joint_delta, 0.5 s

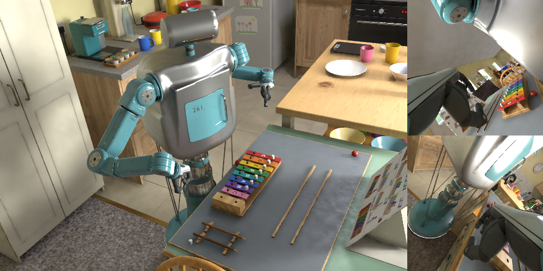R joints 9 49 -9 123 89 -96 -75, 293 -248 98, 4 3 -100, -39 92 1, 13, tips 18 27 106, 17 67 108, 6 43 74. L joints -58 5 54 127 139 -76 -98, 159 321 182, 59 -49 -64, -49 41 -76, 19, tips 16 -23 106, 17 -71 108, 7 -44 74. Torso joints 328. Base. Camera 1343 -818 1098, -70 46 -54, 59 80 -9

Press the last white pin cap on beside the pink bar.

R502500498498500499500500t500499500i500500500m500500500 L500499500501499501500501t500500500i500500500m500500500 B500521379
